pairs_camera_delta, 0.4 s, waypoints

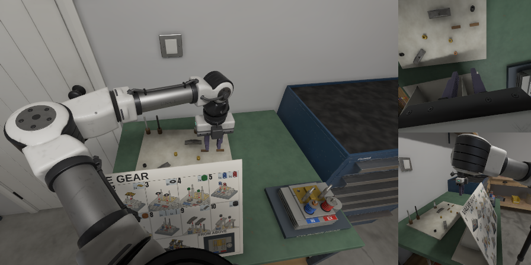R 46 44 642, 0 71 70, 99 -10 10, 29. Base. Camera 657, 0 -71 -70

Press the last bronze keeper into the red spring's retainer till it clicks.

position x=-35 y=+30 z=+59 rotation rx=+0.1 ry=-0.1 rz=+0.1 | base forward=+0 left=+0 turn_left=+0.0
